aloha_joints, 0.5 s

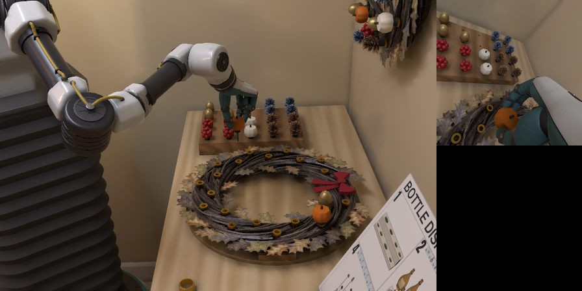R joints -4 60 119 57 -63 6, 431 -373 143, 0 0 -100, 94 35 0, 32, tips 15 25 124, 24 71 125, 7 73 125, -10 43 56, -22 41 51. Torso joints 416. Base. Camera -213 -1387 721, 44 76 -47, 85 -53 -6
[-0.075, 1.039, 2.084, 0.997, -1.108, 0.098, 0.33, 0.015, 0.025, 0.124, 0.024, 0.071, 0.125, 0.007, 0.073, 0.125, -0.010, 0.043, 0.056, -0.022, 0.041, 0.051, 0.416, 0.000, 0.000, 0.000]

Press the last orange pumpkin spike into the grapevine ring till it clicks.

[-0.069, 1.034, 2.077, 1.000, -1.110, 0.090, 0.17, 0.018, 0.058, 0.111, 0.022, 0.054, 0.121, 0.006, 0.055, 0.119, -0.010, 0.043, 0.056, -0.021, 0.042, 0.051, 0.416, -0.015, 0.037, -0.156]
